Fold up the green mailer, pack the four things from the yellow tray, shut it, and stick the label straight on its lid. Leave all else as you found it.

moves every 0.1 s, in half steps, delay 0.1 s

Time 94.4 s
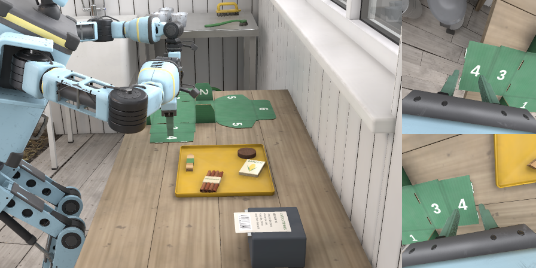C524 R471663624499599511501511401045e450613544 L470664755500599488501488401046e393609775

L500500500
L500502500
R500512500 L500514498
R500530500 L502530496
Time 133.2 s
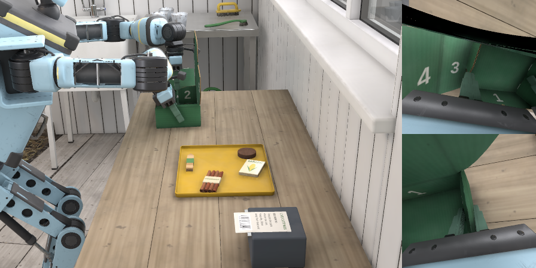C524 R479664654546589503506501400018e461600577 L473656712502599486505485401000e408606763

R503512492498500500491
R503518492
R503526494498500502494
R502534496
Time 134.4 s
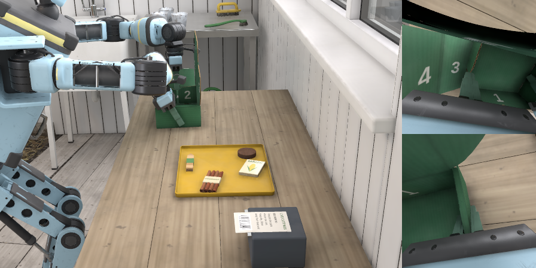C524 R479668653546589502504500400009e461602578 L472656712502599486505486401000e408607763

R504548500
R504550500
hold
R504550500
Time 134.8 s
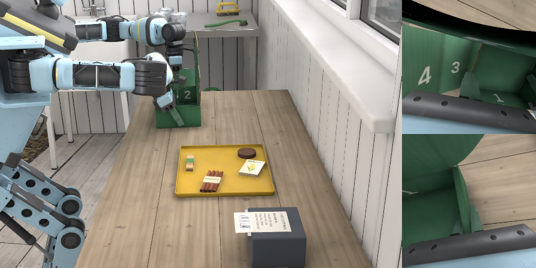C524 R479668653545589502504500400009e461603577 L472656712502599486505486401000e408607763

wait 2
R504550498
R504550496
R505550495
R505550493
Re498516496
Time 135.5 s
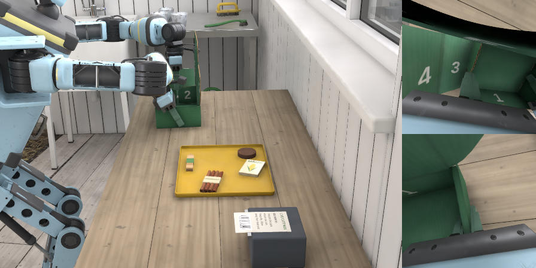C524 R479668653545589502504500400009e461603577 L472656712502599486505486401000e408607763

hold
hold
hold
hold
hold
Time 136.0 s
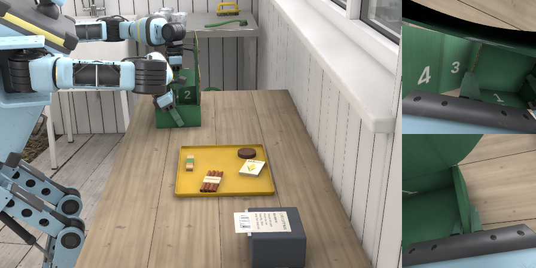C524 R479668653545589502504500400009e461602577 L472656712502599486505486401000e408607763

R505552493
hold
hold
hold
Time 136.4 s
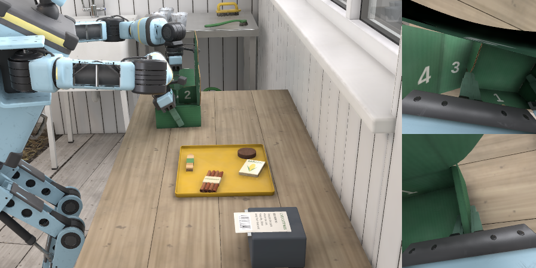C524 R479668653545590502504500400009e461602577 L472656712502599486505486401000e408607763

hold
R505540495
R504528496
R506514499
R506502501500498496504
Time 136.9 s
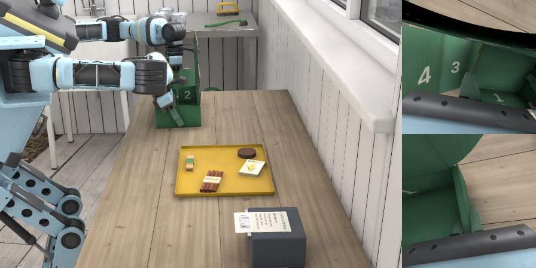C524 R479668653544590502504500400009e461602577 L472656712501599486505486401000e408606763

R506500501500498496500 L500512504
hold
R504502498 L500510502
R504498498
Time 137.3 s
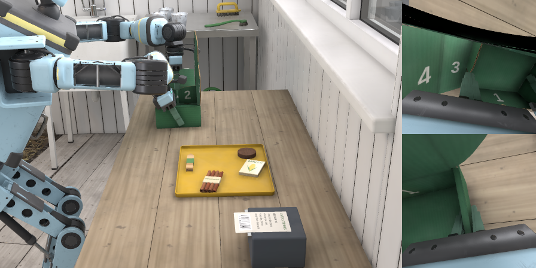C524 R479667653545589503505500400013e461602577 L472656712501599486505486401000e408606763

R504498498
hold
hold
hold
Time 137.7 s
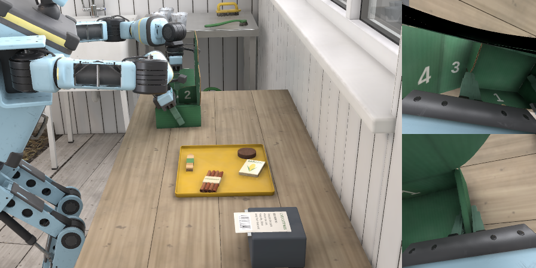C524 R479667653546589502505500400013e461601577 L472656712501599486505486401000e408606763

hold
R500502500
R498502498
hold
hold
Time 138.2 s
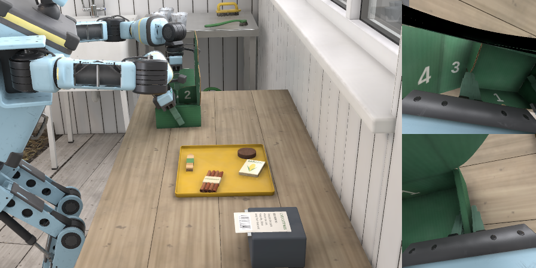C524 R479667652546589502505500400013e461601577 L472656712501599486505486401000e408606763

hold
L502506502
L502504502
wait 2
R500502500500500500495
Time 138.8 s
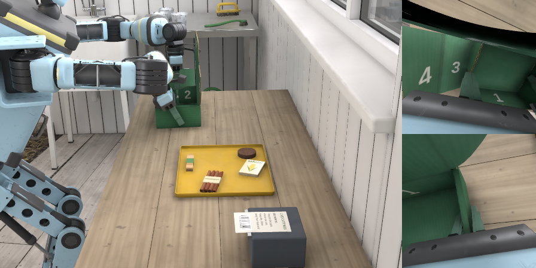C524 R479667652546589502505500400013e461601577 L473656712501599486505486401000e408606763

hold
hold
hold
R500504500500498500497
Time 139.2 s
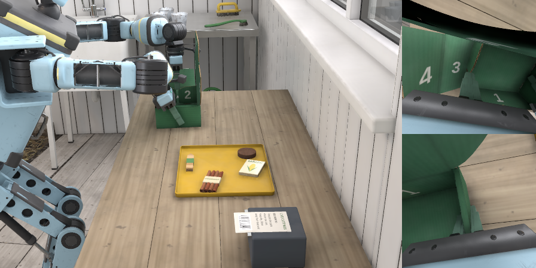C524 R479667652546589502505500400009e461601577 L473656712501599486505486401000e408606763

R500510500
R500516500
R500522500
R500528500
R500534500
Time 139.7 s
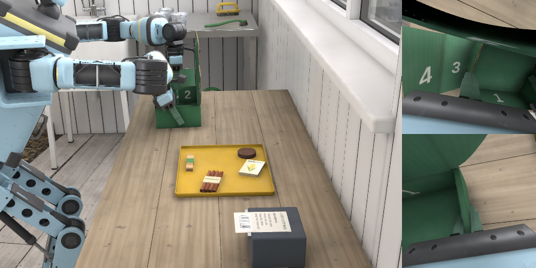C524 R479667652546589502505500400009e461602577 L473656712501599486505486401000e408606763

R500540500e500514502
R500544500500498502506
R500544500 L502506502
hold
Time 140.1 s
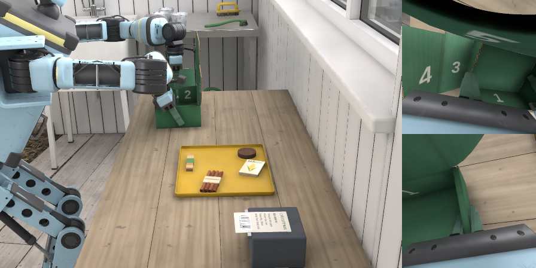C524 R479668652545589501504500400010e461602577 L472656712501599486505486401000e408606763

hold
hold
hold
L500476502
L498442504
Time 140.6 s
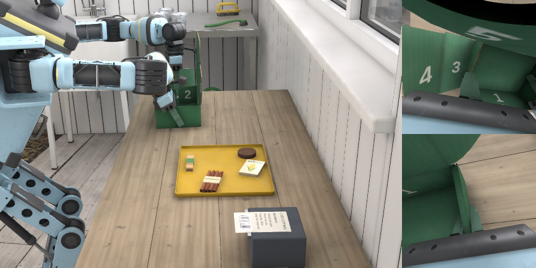C524 R479668652544590502504500400009e461602577 L472654712501599486505486401000e408606763

L500410514
L502402530
L502416565e484456518
L499446595498500502500e466468532
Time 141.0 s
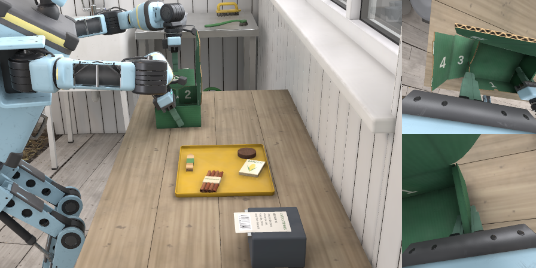C524 R479668652544590502504500400009e461602577 L472633722501599486505486401000e407597765

L496478616486500500500
L498502621476500499540
R502536500500498496500 L497528614470500498540
L499546595468500498540
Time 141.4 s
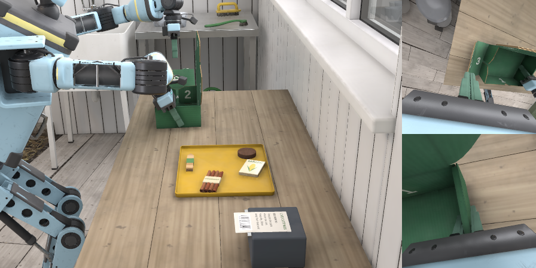C524 R479668652544590502504500400009e461602577 L470633744502596471505471404015e396599774

L501574544468500498540
L505594495470500498529e483550506
L506594468474500499500
L506576468478500499500
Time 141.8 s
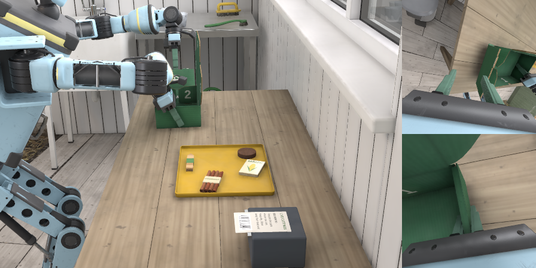C524 R479668652544590502504500400009e461602577 L470650747502587451505451413058e392609776

L504544480486500498500
hold
hold
hold
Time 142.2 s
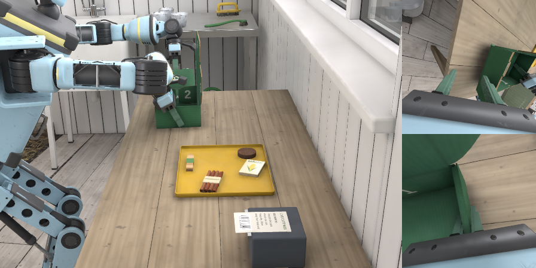C524 R479668652544590502504500400009e461602577 L470656744503584445504445416058e392613776

L505504472
L509504445500498502500
L508502432
L508502432500500500500
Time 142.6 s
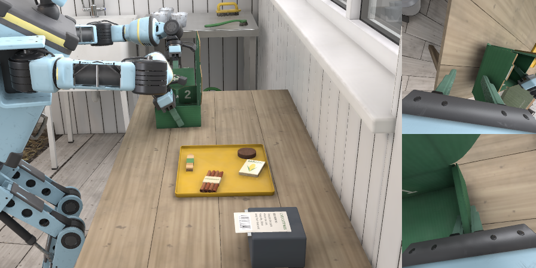C524 R479668652544590502504500400009e461602577 L471655735503584446505445416058e393614775

L508504430e515500490
L508504430
L508500432502500500500
L508498432504500500497
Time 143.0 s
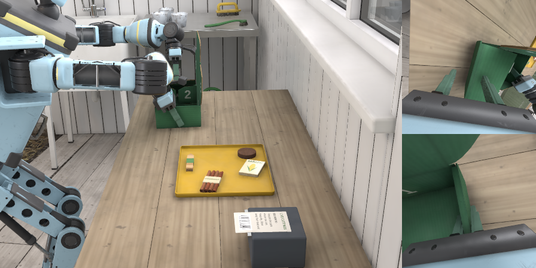C524 R479668652544590502504500400009e461602577 L472655720504584446505446416058e397614772

L508498428508500501500
L510498433512500501500
L509502457521496496500
L508508485527494489500
